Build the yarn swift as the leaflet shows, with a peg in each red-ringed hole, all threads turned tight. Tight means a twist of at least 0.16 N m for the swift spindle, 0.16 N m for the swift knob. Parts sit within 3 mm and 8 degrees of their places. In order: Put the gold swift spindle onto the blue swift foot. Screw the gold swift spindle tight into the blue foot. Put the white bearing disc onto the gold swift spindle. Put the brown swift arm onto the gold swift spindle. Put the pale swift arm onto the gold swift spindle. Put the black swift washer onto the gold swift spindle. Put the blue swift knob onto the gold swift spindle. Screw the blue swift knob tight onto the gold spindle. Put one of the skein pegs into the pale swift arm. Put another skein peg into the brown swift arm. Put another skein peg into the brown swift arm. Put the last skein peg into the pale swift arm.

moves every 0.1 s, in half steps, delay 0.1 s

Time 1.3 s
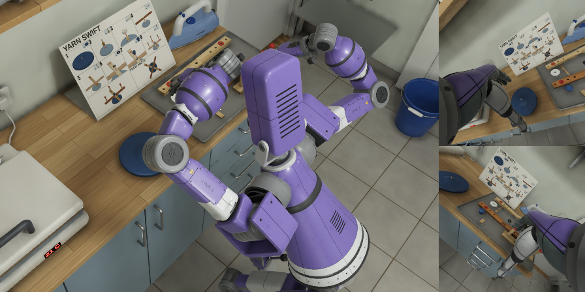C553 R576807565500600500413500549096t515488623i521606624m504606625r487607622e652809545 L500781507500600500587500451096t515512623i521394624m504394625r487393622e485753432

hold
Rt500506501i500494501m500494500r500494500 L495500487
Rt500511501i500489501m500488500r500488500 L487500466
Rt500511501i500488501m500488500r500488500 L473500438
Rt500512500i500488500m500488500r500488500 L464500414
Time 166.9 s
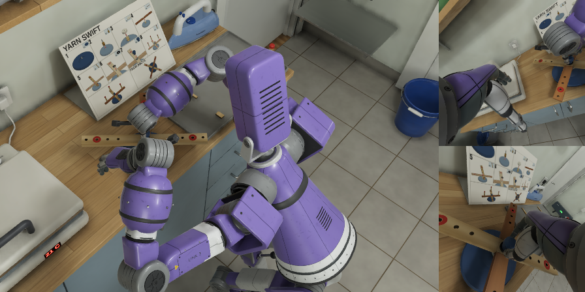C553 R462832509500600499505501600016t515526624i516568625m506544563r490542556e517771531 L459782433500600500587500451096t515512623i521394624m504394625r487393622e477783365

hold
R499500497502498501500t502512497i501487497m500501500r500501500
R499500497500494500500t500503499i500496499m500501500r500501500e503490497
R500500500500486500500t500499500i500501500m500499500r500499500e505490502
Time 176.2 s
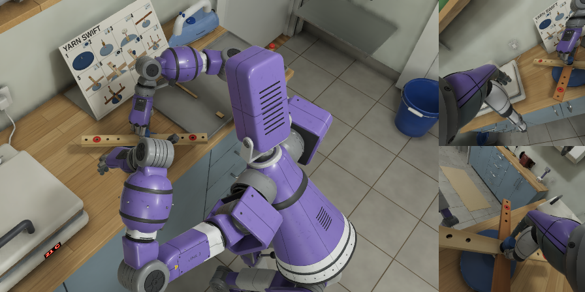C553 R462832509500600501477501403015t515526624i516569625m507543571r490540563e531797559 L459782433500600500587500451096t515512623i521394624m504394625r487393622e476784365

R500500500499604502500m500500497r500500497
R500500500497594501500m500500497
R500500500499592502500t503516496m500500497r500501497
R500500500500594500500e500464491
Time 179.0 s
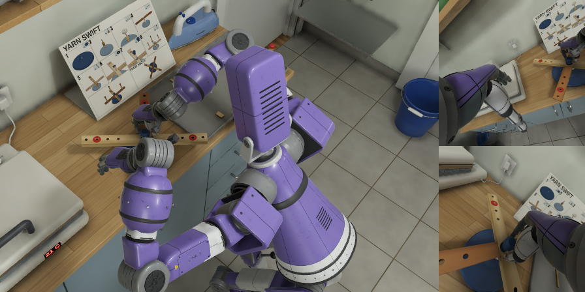C553 R462833509501600500411501546022t514521625i515572625m507544567r490542559e532771552 L459781433500600500587500451096t515512623i521394624m504394625r487393622e477783365

R500498500499392502500m500500505r500499504
R500500500499400502500r500498504e534540537
R499500502497404501500m499500502
R497498501498404499500r500499502e497562516
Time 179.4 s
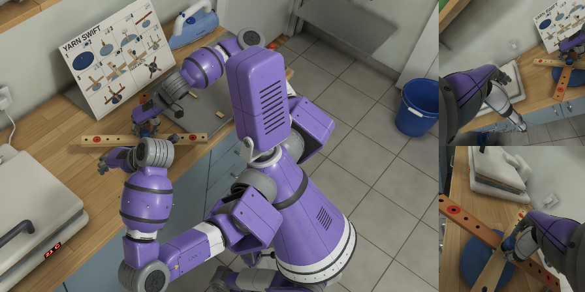C553 R462833509500600501402501481022t515521625i515573625m507543573r490541564e543779563 L459781433500600500587500451096t515512623i521394624m504394625r487393622e477783365

R497500501498402499500m500500501e475582506
R497502501498398499500
R499502502498392499500
R498500499498388499500
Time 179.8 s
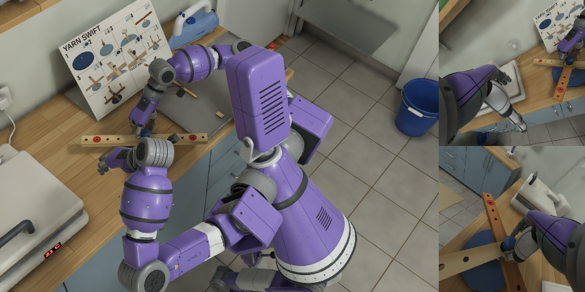C553 R462833510500600501438501421022t515521625i516573625m506543574r490540566e539793564 L459782433500600500587500451096t515512623i521394624m504394625r487393622e476783365

R499500497500384500500
R499500497500392500500e421502423
R501500498501430498500
R501500498501472498500
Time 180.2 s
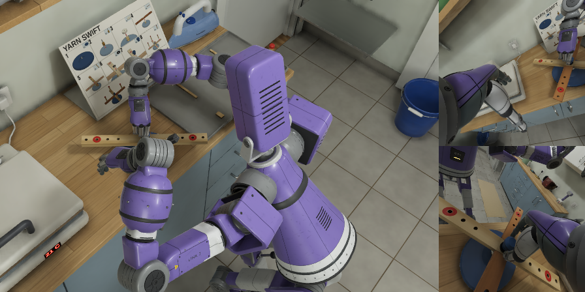C553 R462832509499600499520499402022t515521625i516573625m506543574r490540566e524798552 L459781433500600500587500451096t515512623i521394624m504394625r487393622e476783365

hold
hold
R499500502502502501500t500504500i499497500
R500500500502504501500t500506500i499495500
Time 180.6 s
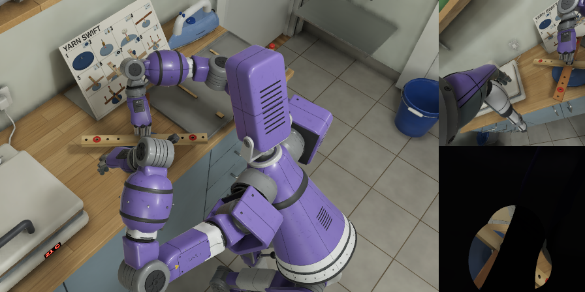C553 R462833509500600499526499403022t515521625i515573625m506543574r490540566e521797549 L459781433500600500587500451096t515512623i521394624m504394625r487393622e477783365

R500500500500506500500t500506500i500495500
R500500500500506500500t500501500i500494500
R500500500500510500500t501504499i501496499
R500500500500522500500t501511497i501490497m500500498r500501498
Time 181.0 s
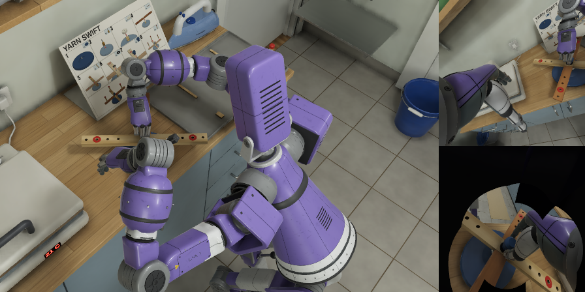C553 R462832509500600500522500402018t514524625i515569626m506543574r490540566e522797550 L459781433500600500587500451096t515512623i521394624m504394625r487393622e477783365

R499500502501558498500t502518495i502485495m500500497r500500497e544496544
R499500502500594500500t503519495i502483496m500500497r500500497
R502500501500612500500m500500497r500500497
R502498501499612502500i502483495m500500497r500500497e575472553
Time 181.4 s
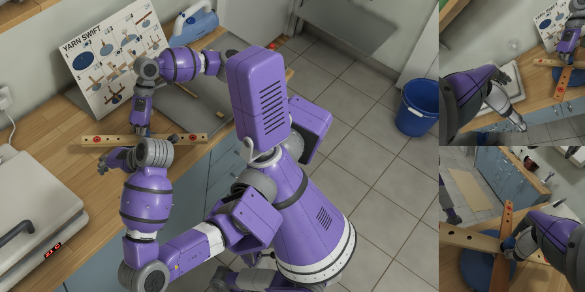C553 R462833509500600501474501403015t515526624i515569625m507543571r490540563e530797558 L459781433500600500587500451096t515512623i521394624m504394625r487393622e477783365

R500500500499608502500m500500497r500500497
R500500500499598502500m500500497r500500497
R500500500499594502500e523448504
R500500500500592500500m500500497r500501497
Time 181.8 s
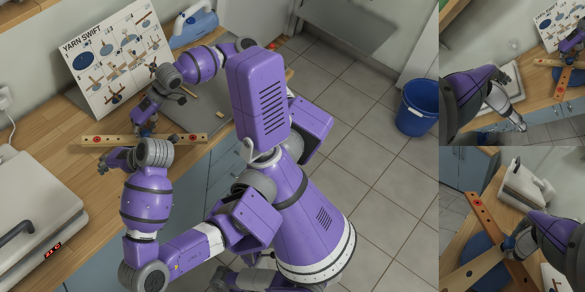C553 R462833509500600500415500448015t515526624i515568625m507543567r490540559e542790565 L459781433500600500587500451096t515512623i521394624m504394625r487393622e476784365

R500500500500594500500e485472484
R500500500500602500500
R500500500500614500500m500501498r500501499
R500500500502616501500
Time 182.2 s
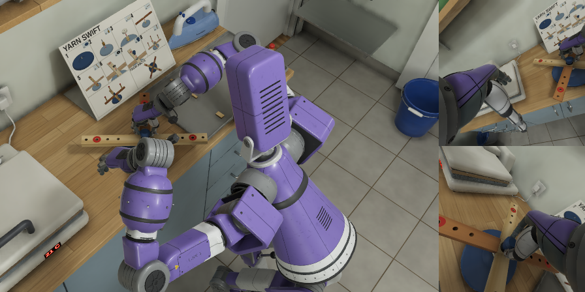C553 R462833509501600499400501506015t515526624i515569625m507543565r490541557e539783562 L459782433500600500587500451096t515512623i521394624m504394625r487393622e477783365

R501500498502620501500e426464421
R500500500503618499500e431462414
R500500500501618498500
R501500498501620498500e440478405
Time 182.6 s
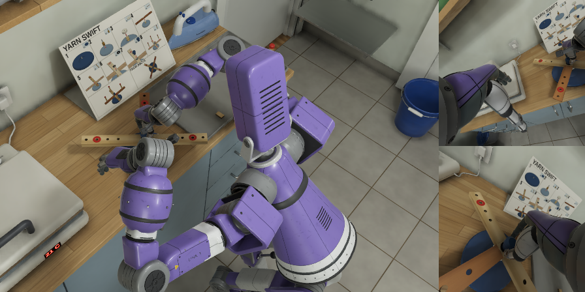C553 R462833509499600499446501584016t515526624i515568625m507544563r490542556e526776548 L459781433500600500587500451096t515512623i521394624m504394625r487393622e477783365

R501500498502612496500e455462401
R501498498503576499500
Re490486469
hold
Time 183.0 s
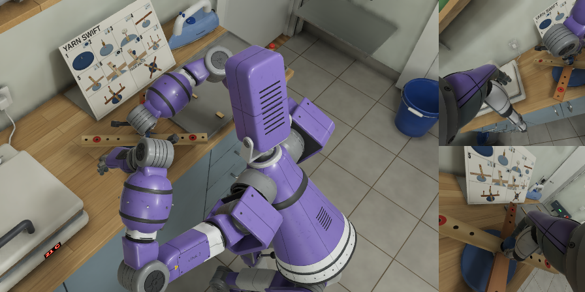C553 R462833509499600500509500600016t515526624i515569625m507544563r490542556e517771531 L459781432500600500587500451096t515512623i521394624m504394625r487393622e477783365

R501498498501500498500
hold
R500500500500500500500
hold
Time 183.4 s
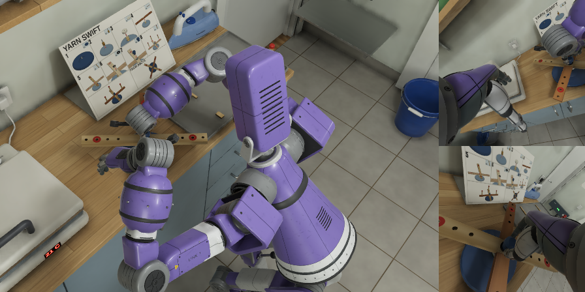C553 R462833509500600500509500600016t515526624i515569625m507544563r490542556e516770530 L459781433500600500587500451096t515512623i521394624m504394625r487393622e477783365

Rt501514497i502486497r500501500
R500498500500498500500t500505499i501495499
R500498500500496500500t500499500i500501500r500499500
R500500500500486500500t500499500i500501500r500499500
R500500500500474500500t500498500i500501500
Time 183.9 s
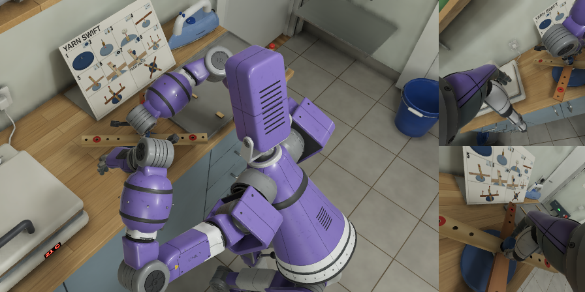C553 R462833509500600500507500600017t515525624i515570625m507544563r490543556e517770530 L459781433500600500587500451096t515512623i521394624m504394625r487393622e477783365

R502500501500440500500t500498500i500502500
R502500501500408500500t500498500i500502500
R502500501498390499500e559490577
R502498501498386499500t500498500m500499504r500499504
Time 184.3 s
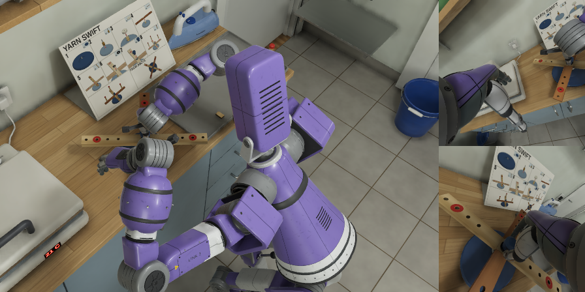C553 R462833509500600500467500594021t515522624i515572625m507544563r490542556e522769538 L459781433500600500587500451096t515512623i521394624m504394625r487393622e477783365

R502500501500384500500m500500506r500499505e571512585
R500500500499386502500m500500506r500499507
R499500502497388501500m500500506r500499506
R501500503498396499500m500499505e553540557
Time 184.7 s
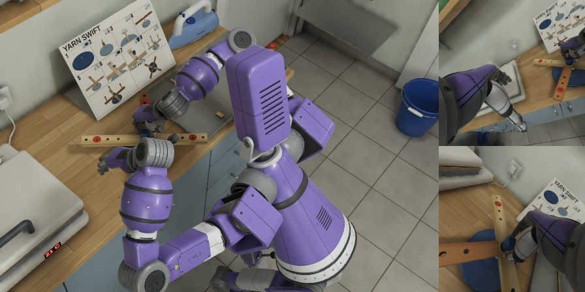C553 R462833509500600501408500538023t515521624i515573625m507544569r490541561e536771555 L459781433500600500587500451096t515512623i521394624m504394625r487393622e477783365

R499500502498402499500m499500502r500500502
R497500501497408501500m499500502
R497500501497410501500m500500501
R497500501497408501500e482576510
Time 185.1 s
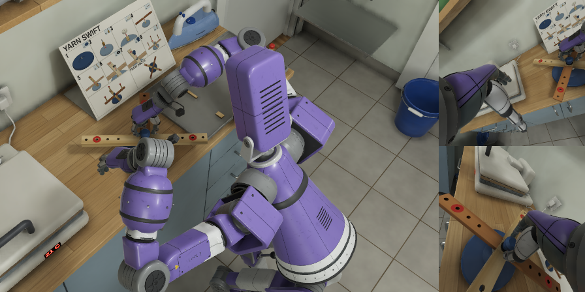C553 R462833509500600501405501467023t515521624i515573625m506543573r490540565e543780564 L459781433500600500587500451096t515512623i521394624m504394625r487393622e477783365

R497502501498406499500
R499504502498396499500
R498500499500390500500
R498500499500386500500
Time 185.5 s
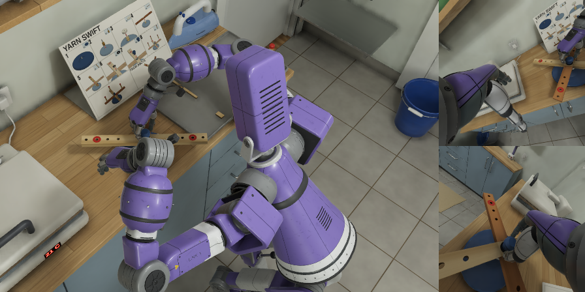C553 R462833510500600500440500420023t515521624i515573625m507543574r490540566e538794563 L459781433500600500587500451096t515512623i521394624m504394625r487393622e477783365

R499500497501382498500
R501500498501412498500e430496431
R501500498501458498500
R502500501
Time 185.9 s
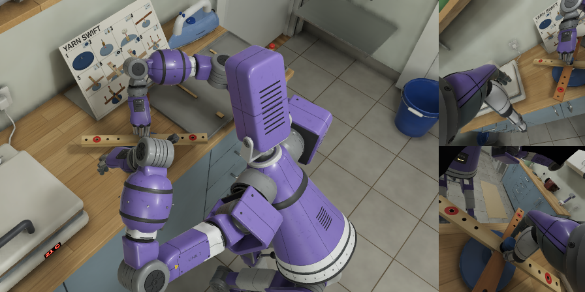C553 R462833509500600499522499402023t515521624i515573625m507543574r490540566e522797550 L459782433500600500587500451096t515512623i521394624m504394625r487393622e476783365

hold
Rt500501500
Rt500505500i500495500
R500500500500502500500
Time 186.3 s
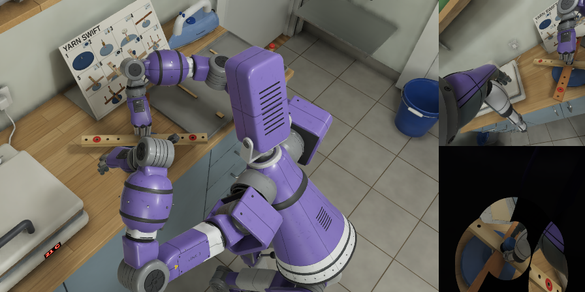C553 R462833509500600500526500403023t515521624i515573625m507543574r490540566e521797549 L459781433500600500587500451096t515512623i521394624m504394625r487393622e476784365

R500500500500504500500t500505500i500495500
R500500500500506500500t500499500
R500500500500508500500t501512497i502488497m500500499r500500499
R500500500500514500500t503524493i504477493m500500497r500500497
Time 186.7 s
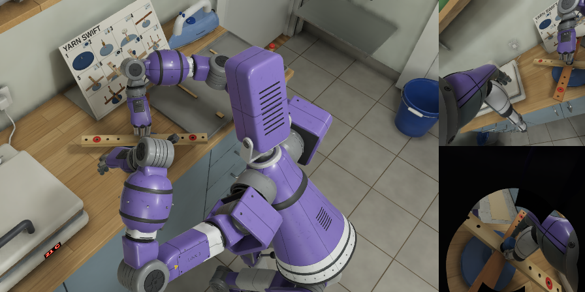C553 R462833509500600500523500403018t515523625i515570626m507543574r490540566e521797549 L459781433500600500587500451096t515512623i521394624m504394625r487393622e476784365

R499500502500534500500t504532488i505470488
R499500502500558500500t504531489m500500497r500500497
R500500500500574500500t504531489m500500497r500500497e558490552
R502500501500580500500i503470488m500500497
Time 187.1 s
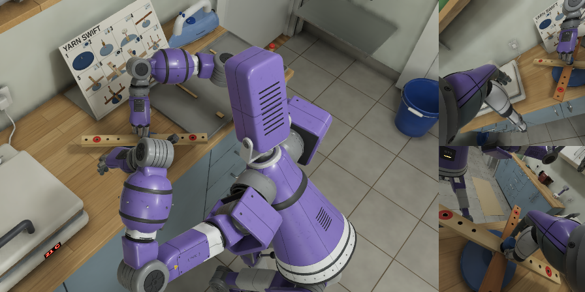C553 R462833509501600500500500400015t514526624i517568625m507543571r490540562e526797555 L459781433500600500587500451096t515512623i521394624m504394625r487393622e476784365

R502500501499580502500t505531489m500500497r500500497
R502500501499580502500
R503500499500568500500t509530489m500500497r500501497
R500500500500550500500t511530489m500500497e526474512
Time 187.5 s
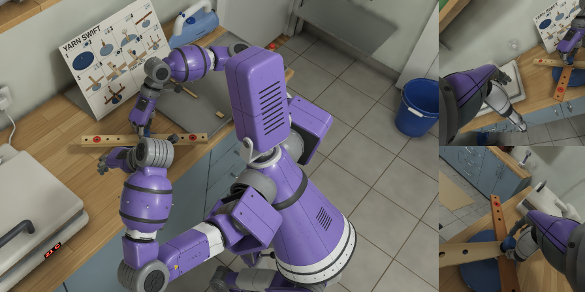C553 R462833510500600500445500416013t510527624i523567626m507543567r490540559e538794564 L459782433500600500587500451096t515512623i521394624m504394625r487393622e476784365

R500500500500536500500t513530489i497470487
R500500500500532500500t514531488m500501498r500501499
R500500500500532500500t512523493i497478492
R500500500500532500500t507519494i502483495m500501499r500501499
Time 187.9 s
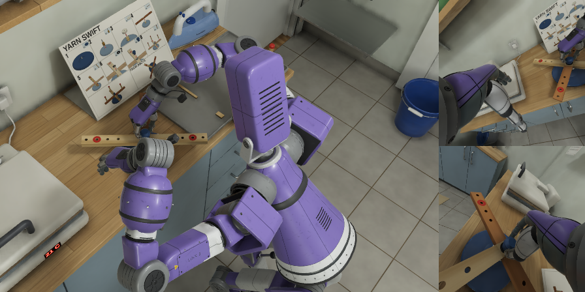C553 R462833509500600500423500437015t516526624i515567625m507544564r490542557e542789565 L459781433500600500587500451096t515512623i521394624m504394625r487393622e476784365

R502500501500530500500t505523493i503480494m500501499r500501499e507478499
R502500501500532500500t505526491i504477492
R500500500500526500500t506528490i505474490
R500500500502520501500t507531489i505471489
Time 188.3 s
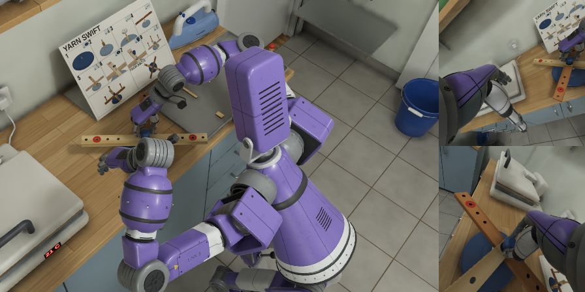C553 R462833509500600500412500452016t516526624i515568625m507545562r490543556e543785565 L459782433500600500587500451096t515512623i521394624m504394625r487393622e476784365

R500500500500514500500i504470488
R501500498500512500500
R500500500500510500500t508531488
R499500502500510500500
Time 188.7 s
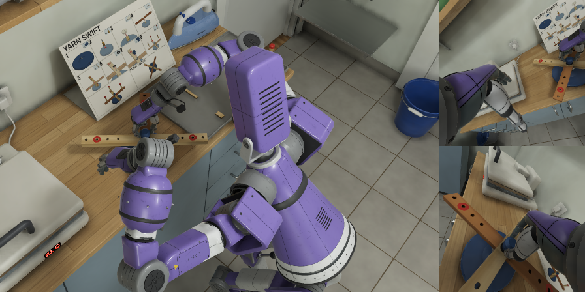C553 R462833509500600499406500465016t514526624i516568625m507545562r490543555e543784565 L459781433500600500587500451096t515512623i521394624m504394625r487393622e476784365

R499500502500512500500
R499500502502512501500
R499500502500512500500
R499500502500512500500t510531488
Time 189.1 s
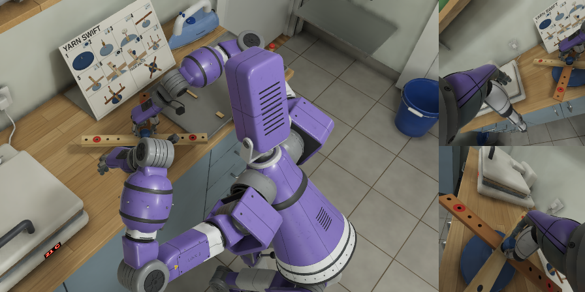C553 R462833509500600500404500472016t514526624i516568625m507545562r490543555e543783564 L459781433500600500587500451096t515512623i521394624m504394625r487393622e476784365

R499500502500512500500
R499500502500512500500e500486496
R500500500500496500500e498502499
hold
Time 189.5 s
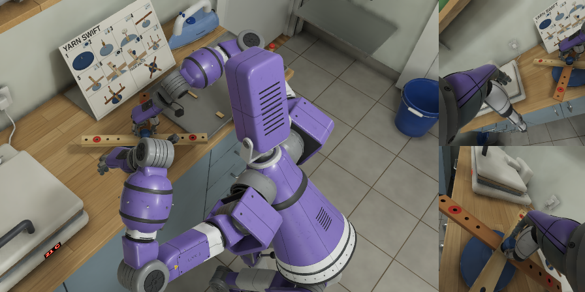C553 R462833509500600499402500479016t514526624i517568625m507545562r490543555e543782564 L459781433500600500587500451096t515512623i521394624m504394625r487393622e476784365

hold
hold
hold
R500500500500504500500t510531488i503471489
R500500500500508500500
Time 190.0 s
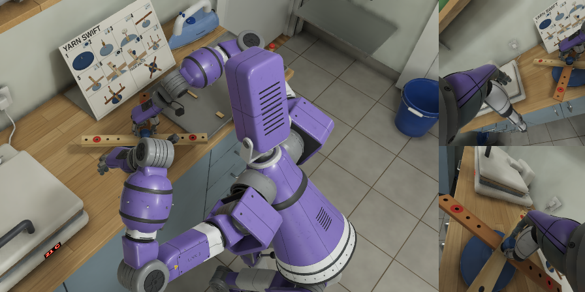C553 R462833509500600500403500475016t515526624i516568625m507545562r490543555e543783564 L459781433500600500587500451096t515512623i521394624m504394625r487393622e476784365

R499500502500514500500
R499500502500516500500
R499500502500514500500
R500500500500498500500
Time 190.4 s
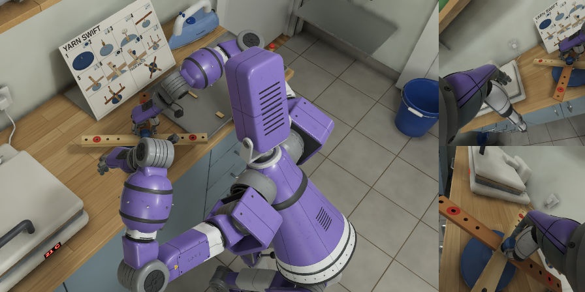C553 R462833509500600500402500482016t515526624i515568625m507545562r490543555e542782564 L459781433500600500587500451096t515512623i521394624m504394625r487393622e476784365

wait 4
Rt509527491i503475491
Rt504512497i501489497
Rt500499500i500501500
Rt500499500
R500500500500502500500t500499500i500501500
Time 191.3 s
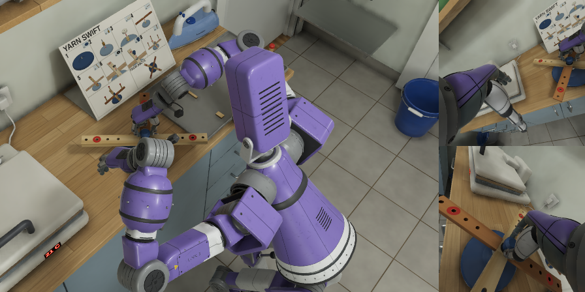C553 R462833509500600499402500480017t515524624i516569625m507545562r490543555e543782564 L459781433500600500587500451096t515512623i521394624m504394625r487393622e476784365

Rt500499500i500502500
Rt500496500i500504500m500500501r500500501
Rt500491500i500508500m500499505r500498505
Rt500494500i499506500m500499506r500497506
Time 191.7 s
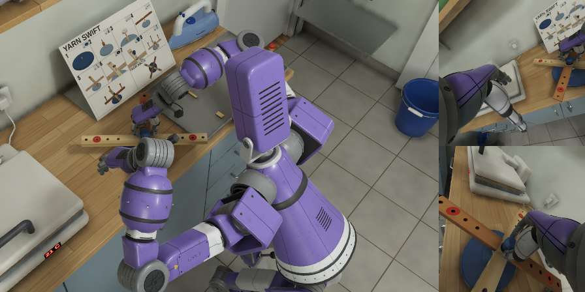C553 R462833509500600499402500481021t515522624i516572625m507545562r490543556e543782564 L459781433500600500587500451096t515512623i521394624m504394625r487393622e476784365

Ri499502500m500500506r500498507
Rm500500506r500499505
Rt500501500m500499505r500500504
Rm500499504
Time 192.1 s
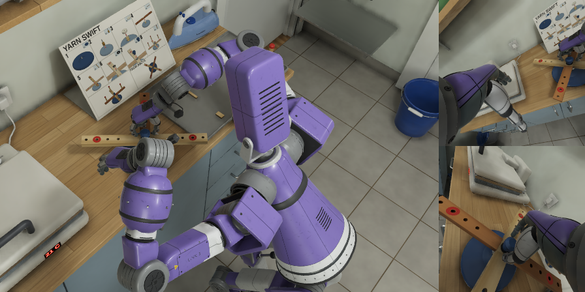C553 R462833509500600499402500481029t515516624i515577625m507544570r490540564e543782564 L459781433500600500587500451096t515512623i521394624m504394625r487393622e476784365

hold
hold
R500478500
R505454504
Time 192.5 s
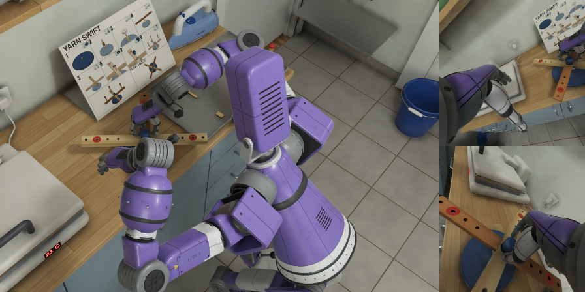C553 R462833509500600499402500481028t515517624i515576625m507543574r490540566e543782564 L459781433500600500587500451096t515512623i521394624m504394625r487393622e476784365

R521440522500504500500
R540438542500508500500
R562450563500510500500e576486530
R575468573500510500500e592498535
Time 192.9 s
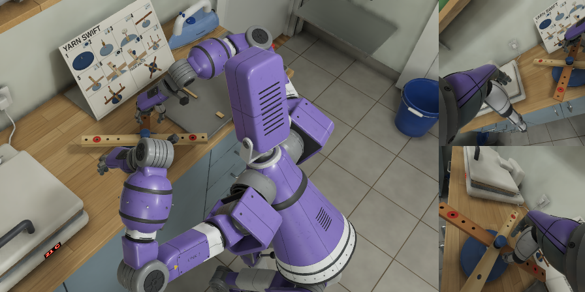C553 R466822513500600500401500484028t515517624i515576625m507543574r490540566e548778566 L459781433500600500587500451096t515512623i521394624m504394625r487393622e476784365

R578486579501512498500e599508534
R578492579501512498500e601520530
R580494580499512497500e601526524
R579494582500512500500e603528516
